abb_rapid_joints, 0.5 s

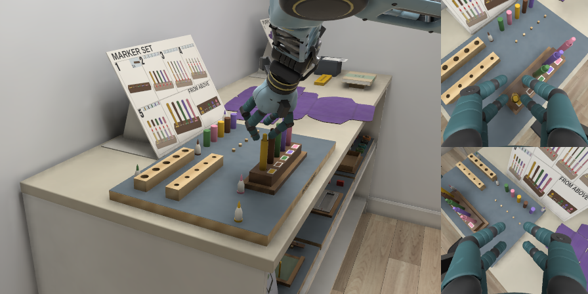R joints 55 70 -47 111 88 -71 80, 518 -253 248, 38 39 -84, 71 -71 0, 27, tips 19 -22 131, 19 22 131, -19 22 131, -19 -22 131. L joints 108 47 -125 125 -118 39 -44, 456 76 152, 38 -39 -84, -71 -71 0, 22, tips 19 19 131, 19 -19 131, -19 -18 131, -19 18 131. Torso joints 730. Base. Camera 151 905 456, 41 -84 -37, -89 -45 3
T_ROB_R: MoveAbsJ [54.7,70.2,-46.5,110.9,88.2,-70.6,80.1], vmax, fine, tool0;
T_ROB_R: g_MoveTo 27.2;
T_ROB_R: Set_thumb [18.6,-21.6,130.9];
T_ROB_R: Set_index [18.6,21.8,131.2];
T_ROB_R: Set_middle [-18.6,21.8,131.3];
T_ROB_R: Set_ring [-18.6,-22.1,131.3];
T_ROB_L: MoveAbsJ [108.0,47.1,-125.0,125.1,-117.8,38.8,-44.0], vmax, fine, tool0;
T_ROB_L: g_MoveTo 21.9;
T_ROB_L: Set_thumb [18.6,19.0,131.1];
T_ROB_L: Set_index [18.6,-19.1,131.2];
T_ROB_L: Set_middle [-18.6,-18.1,131.2];
T_ROB_L: Set_ring [-18.6,17.8,131.1];
Set_torso [730.0];
Set_base [0.0,0.0,0.0];

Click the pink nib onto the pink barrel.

T_ROB_R: MoveAbsJ [54.8,70.1,-46.5,110.8,88.2,-70.7,80.1], vmax, fine, tool0;
T_ROB_R: Set_index [18.6,21.6,131.4];
T_ROB_R: Set_middle [-18.6,21.6,131.4];
T_ROB_R: Set_ring [-18.6,-22.4,131.4];
T_ROB_L: MoveAbsJ [100.6,60.4,-125.2,120.6,-113.9,27.6,-68.6], vmax, fine, tool0;
T_ROB_L: g_MoveTo 20.5;
T_ROB_L: Set_thumb [18.6,18.0,131.1];
T_ROB_L: Set_index [18.6,-18.1,131.2];
T_ROB_L: Set_middle [-18.6,-17.6,131.5];
T_ROB_L: Set_ring [-18.6,18.1,131.1];
Set_base [0.0,0.2,0.0];
